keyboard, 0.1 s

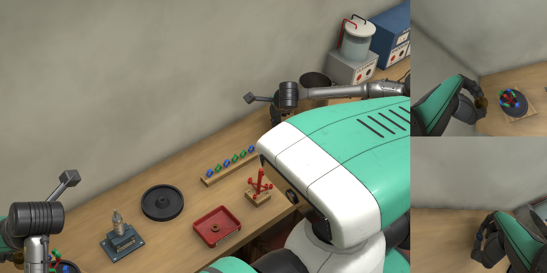R 205 1001 1083, 0 100 1, 6 -1 100, 9, tips 17 30 106, 18 63 108, 7 44 67, -10 40 59, -21 40 54. L -339 768 476, -1 100 0, 91 1 -41, 23, tips 15 -26 124, 24 -63 125, 6 -65 125, -10 -43 56, -22 -42 51. Base. Camera 1020, 0 70 72, 100 1 0

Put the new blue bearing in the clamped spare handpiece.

R> r4 x2 little 0 0 1 L> x15
